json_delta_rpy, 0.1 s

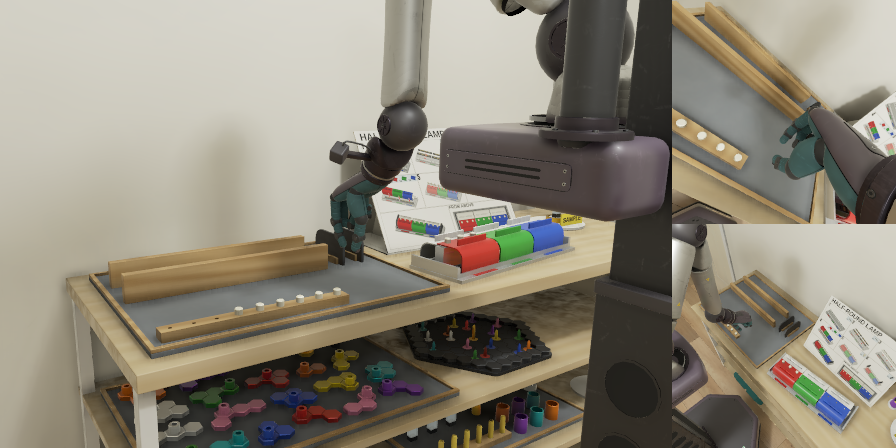R 414 112 103, 0 0 -100, 100 4 0, 10, tips 15 29 124, 15 65 125, 6 44 74, -10 40 66, -21 39 59. Base. Camera -440 708 369, 81 -54 -22, -55 -83 1

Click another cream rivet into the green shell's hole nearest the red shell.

{"arm": {"position": {"x": -2.0, "y": 23.9, "z": -0.1}, "rotation": {"roll": -0.1, "pitch": 0.0, "yaw": -0.3}}}
